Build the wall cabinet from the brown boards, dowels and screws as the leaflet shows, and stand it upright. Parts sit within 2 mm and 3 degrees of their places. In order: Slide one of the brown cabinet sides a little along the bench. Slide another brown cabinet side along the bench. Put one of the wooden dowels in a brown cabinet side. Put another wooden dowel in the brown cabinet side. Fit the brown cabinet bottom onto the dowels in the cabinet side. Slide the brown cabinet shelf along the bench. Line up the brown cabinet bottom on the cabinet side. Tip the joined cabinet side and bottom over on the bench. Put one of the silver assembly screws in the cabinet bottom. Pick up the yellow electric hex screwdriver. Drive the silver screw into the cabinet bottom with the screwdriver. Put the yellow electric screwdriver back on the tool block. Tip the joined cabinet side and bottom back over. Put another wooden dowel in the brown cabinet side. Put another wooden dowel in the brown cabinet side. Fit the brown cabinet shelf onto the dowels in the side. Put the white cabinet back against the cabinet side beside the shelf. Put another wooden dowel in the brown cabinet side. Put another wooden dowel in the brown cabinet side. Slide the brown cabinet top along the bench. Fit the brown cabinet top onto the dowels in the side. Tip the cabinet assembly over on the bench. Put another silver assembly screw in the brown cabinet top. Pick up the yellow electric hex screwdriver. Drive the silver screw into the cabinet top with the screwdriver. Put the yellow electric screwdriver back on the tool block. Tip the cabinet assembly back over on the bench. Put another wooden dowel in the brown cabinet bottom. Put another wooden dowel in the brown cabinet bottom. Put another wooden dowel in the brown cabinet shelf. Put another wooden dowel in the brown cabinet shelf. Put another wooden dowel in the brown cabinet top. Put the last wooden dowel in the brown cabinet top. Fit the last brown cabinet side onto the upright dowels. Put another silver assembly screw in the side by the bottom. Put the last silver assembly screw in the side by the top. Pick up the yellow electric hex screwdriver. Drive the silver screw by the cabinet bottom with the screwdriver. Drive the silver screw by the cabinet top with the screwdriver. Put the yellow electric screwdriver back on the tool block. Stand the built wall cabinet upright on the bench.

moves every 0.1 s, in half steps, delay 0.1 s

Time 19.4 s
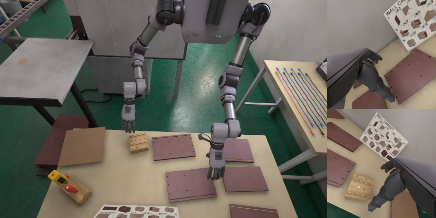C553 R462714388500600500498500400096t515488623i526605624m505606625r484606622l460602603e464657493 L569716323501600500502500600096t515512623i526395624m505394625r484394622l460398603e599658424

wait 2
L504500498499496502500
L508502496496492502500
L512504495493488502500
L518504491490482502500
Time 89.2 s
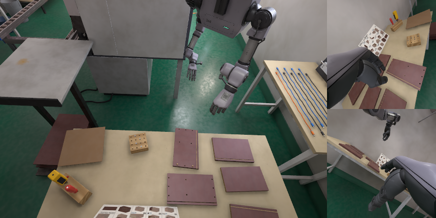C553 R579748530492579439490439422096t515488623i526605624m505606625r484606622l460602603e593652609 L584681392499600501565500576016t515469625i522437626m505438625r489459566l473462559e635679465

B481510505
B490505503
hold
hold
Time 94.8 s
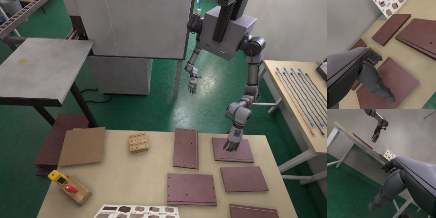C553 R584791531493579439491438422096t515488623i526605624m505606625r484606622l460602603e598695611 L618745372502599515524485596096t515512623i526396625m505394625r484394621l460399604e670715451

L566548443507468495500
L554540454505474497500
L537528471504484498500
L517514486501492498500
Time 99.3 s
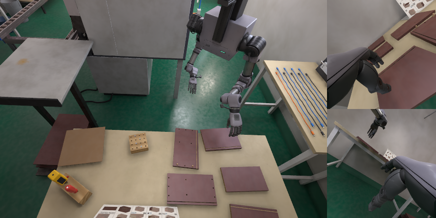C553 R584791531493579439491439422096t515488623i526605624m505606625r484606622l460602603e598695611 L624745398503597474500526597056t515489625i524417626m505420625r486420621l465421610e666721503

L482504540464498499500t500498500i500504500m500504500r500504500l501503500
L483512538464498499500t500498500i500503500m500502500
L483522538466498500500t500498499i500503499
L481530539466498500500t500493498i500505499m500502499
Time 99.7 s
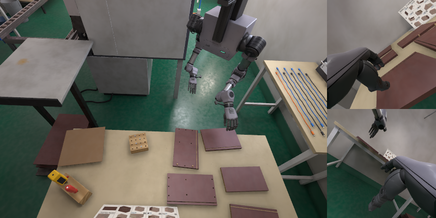C553 R584791532493579439491439422096t515488623i526605624m505606625r484606622l460602603e598695611 L621746405505586450498550586044t515484625i523424626m505425625r487424621l466424610e664716519

L479540540466498500500t500499500i500501500m500500499
L479548537466500500500i500499500m500499500
L482552537466500500500
L482554537466500500500i500499500
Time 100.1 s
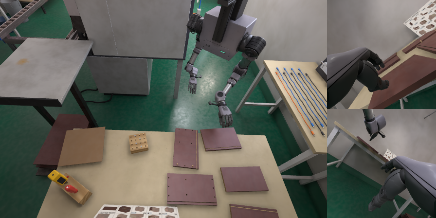C553 R584791531493579439491439422096t515488623i526605624m505606625r484606622l460602603e598695611 L617754413507571430497570571041t515482625i523426625m505425625r487424621l466424610e666715520

L479556537466498500500
L480554536466498500500
L484546528472500500500
L488534521479500500500
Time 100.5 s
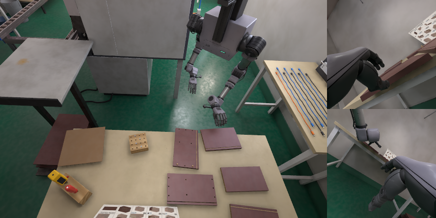C553 R584791531493579439491439422096t515488623i526605624m505606625r484606622l460602603e598695611 L613764420508551415496586551042t515482625i523425625m505424625r487424621l466424610e661718515

L494520510
hold
hold
L502500501
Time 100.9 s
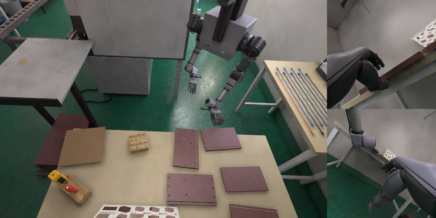C553 R584791531493579439491439422096t515488623i526605624m505606625r484606622l460602603e598695611 L612767422508545411496589545042t515482625i523425625m505424625r487424621l466424610e659719513

hold
hold
L502504486
L503510471
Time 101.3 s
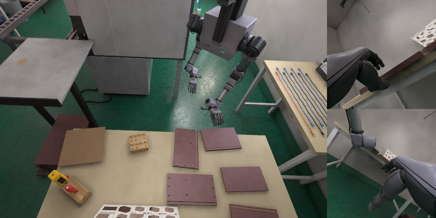C553 R584791531493579439491438422096t515488623i526605624m505606625r484606622l460602603e598695611 L612767422508546411496589545042t515482625i523425625m505424625r487424621l466424610e659719513

L503512459
L504510454
L505506457
L504502461
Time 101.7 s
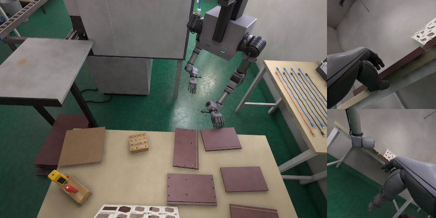C553 R584791531493579439491438422096t515488623i526605624m505606625r484606622l460602603e598695611 L613769413508545411496589545042t515482625i523425625m505424625r487424621l466424610e659721505

L503500469
L502500476
L500500487
hold
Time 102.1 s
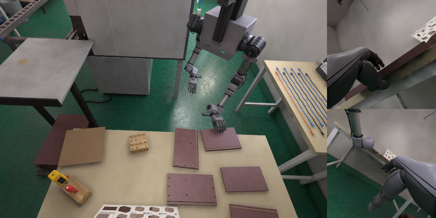C553 R584791531493579439491438422096t515488623i526605624m505606625r484606622l460602603e598695611 L613769407508545411496589545042t515482625i523425625m505424625r487424621l466424610e659722501

L500500500
Lt500497500i500501500m500501500r500501500
Lt500494500i500504500m500505500r500505500l501503500
hold
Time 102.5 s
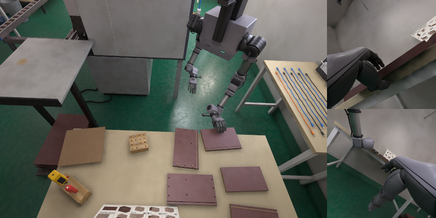C553 R584791531493579439491438422096t515488623i526605624m505606625r484606622l460602603e598695611 L613769407508546411496589545040t515480625i523426625m505425625r487425621l466424610e659722501

Lt500495500i500504500m500505500r500504500l501503500
Lt500495500i500504500m500505500r500504500l501503500
Lt500495500i500504500m500505500r500504500l501504500
Lt500495500i500504500m500505500r500504500l501504500
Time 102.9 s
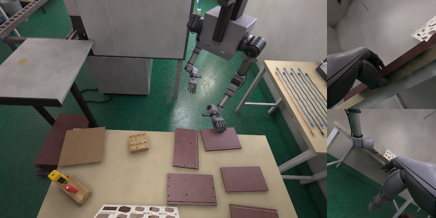C553 R584791531493579439491438422096t515488623i526605624m505606625r484606622l460602603e598695611 L613769407508546411496589545027t515474625i522431625m505432625r487431621l467428610e659722501

Lt500500499i500504500m500505500r500504500l501505500
Li500504500m500499500r500504500l501505500
Li500505500m500499500r500504500l501506500
Lt501488498i500504499m500504499r500505500l501506500
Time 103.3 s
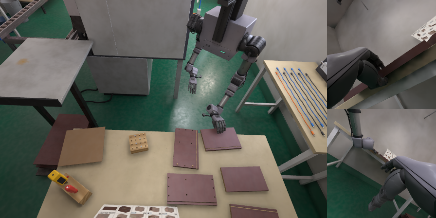C553 R584791531493579439491438422096t515488623i526605624m505606625r484606622l460602603e598695611 L613769407508545411496589545024t515473624i522435625m505434625r488436621l468434610e659722501

Lt504466487i499516494m500511496r500503500
Lt507450470i498526487m500516493r501507497
L500500500500500500500t508449466i498530485m500518492r501510496
Lt508452468m500520491r501511496
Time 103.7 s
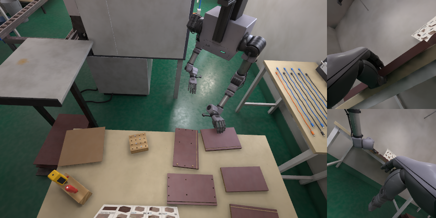C553 R584791531493579439491438422096t515488623i526605624m505606625r484606622l460602603e598695611 L613769407508544411496590544016t515466622i522436625m505434625r488437622l469439610e659722501

hold
Li497531485
hold
hold
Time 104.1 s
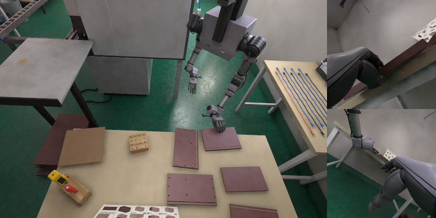C553 R584791531493579439491438422096t515488623i526605624m505606625r484606622l460602603e598695611 L613769407508542410497591542015t515465622i522436625m505434626r488436622l469439610e659723500

hold
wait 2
L501496498509500502500
L501486498512500502500
L501476496512500502500t508454470m500521490
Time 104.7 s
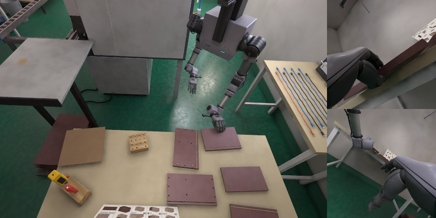C553 R584791531493579439491438422096t515488623i526605624m505606625r484606622l460602603e598695611 L613768406508543410497590543015t515465622i522436625m505434625r488437622l469439610e660722502

L501466493512500502500
L502458488513500503500
L503456487513500503500
L501454483512500502500t510454469i498529486m500517492r501511496
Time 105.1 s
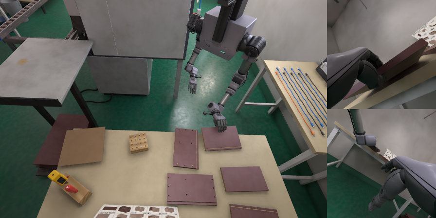C553 R584791531493579439491438422096t515488623i526605624m505606625r484606622l460602603e598695611 L613761405508550414496586550013t514466622i522438624m505437625r488438622l469439610e664721506

L502452478510500501500
L502454473510498501500
L504456470514498502500
L503456469523498504500
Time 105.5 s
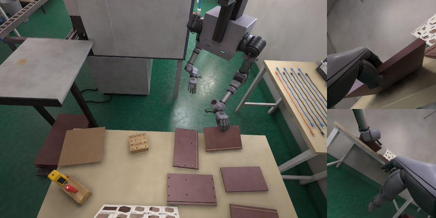C553 R584791532493579439491438422096t515488623i526605624m505606625r484606622l460602603e598695611 L614752400508558419495582558012t514465622i522438625m505438625r488439621l469439610e665720507

L504460467530498504500
L504462467533500504500
L504464464536500504500
L504466461536498504500
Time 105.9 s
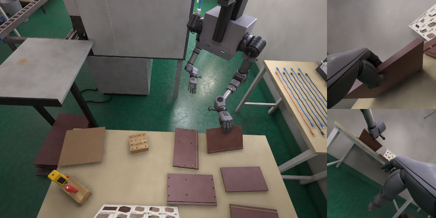C553 R584791532493579439491438422096t515488623i526605624m505606625r484606622l460602603e598695611 L615745394506575435493566575011t515464622i522438625m505438625r488439621l469439610e661721505

L502472460534498503500
L503474459536500504500
L503478459536500504500t509456471i498529485r501511495
L503480456537500502500
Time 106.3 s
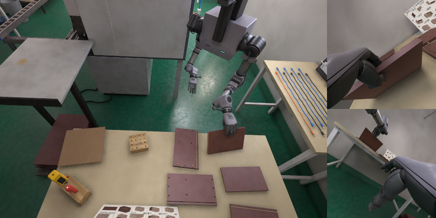C553 R584791532493579439491438422096t515488623i526605624m505606625r484606622l460602603e598695611 L615740386503590457492543590011t515464622i522438625m505438625r488440621l469439610e656724493

L502484454537500502500
L503488453537498502500
L504490454537498502500r501509496
L505494457534500503500
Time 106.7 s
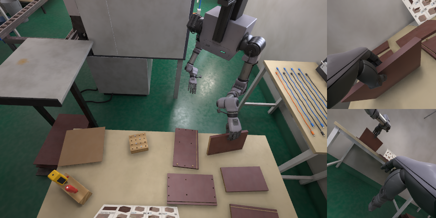C553 R584791531493579439491438422096t515488623i526605624m505606625r484606622l460602603e598695611 L616737377501599483491517598011t516465622i522438625m505439624r488441621l469439610e657723469

L503498459533500501500
L503500466527498502500
L502500473522498502500
L502502486513500500500
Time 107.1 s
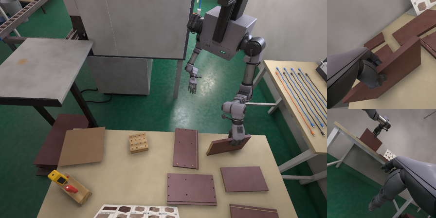C553 R584791531493579439491438422096t515488623i526605624m505606625r484606622l460602603e598695611 L617736370499600505491495599011t516465622i522438625m505439624r488441620l469439610e659718453

hold
hold
Lt506455471i498530484r501508497
hold
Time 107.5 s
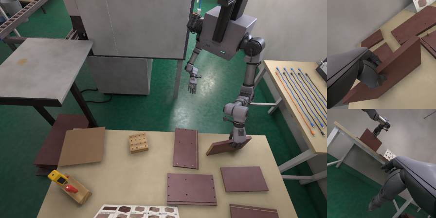C553 R584791531493579439491438422096t515488623i526605624m505606625r484606622l460602603e598695611 L617736369499600508491492599011t516465622i522438625m505439624r488441620l469439610e658718451

hold
L500498500
hold
hold
hold
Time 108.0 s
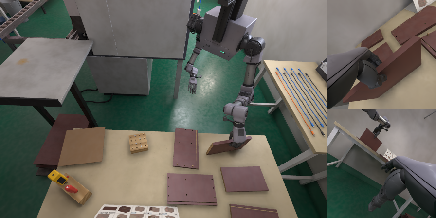C553 R584791531493579439491438422096t515488623i526605624m505606625r484606622l460602603e598695611 L617736369499600508491492599011t515465622i522438625m505439624r488441621l469439610e658718451

L500496500
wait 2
Lt507456472
L500500497t504466483i498522490m500511495r500506497
Lt501489497i500507498m500503499r500502499
L500500500t500501500i500499500m500499500r500499500
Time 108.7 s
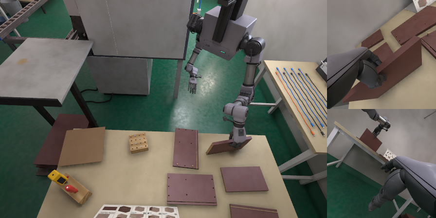C553 R584791531493579439491439422096t515488623i526605624m505606625r484606622l460602603e598695611 L617736369499600508491492599013t515466623i522438625m505439625r488441621l469439610e658718451

Ll500499500
Lt500500499i500499500m500499500r500499500l500498500
Li500499500m500499500r500499500
Lt500502500i500497500m500497500r500497500l499496500
Lt500508501i501492500m500493500r499492500l498492500
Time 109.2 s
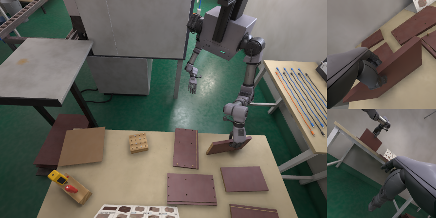C553 R584791531493579439491438422096t515488623i526605624m505606625r484606622l460602603e598695611 L617736369499600508491492599017t515468622i522435625m505437625r488439621l469438610e658718451

Lt500513501i501490500m500490500r499488501l498491500
Lt500512501i501490500m500489500r499488501l498490500
Lm500494500l498492500
Li500498501
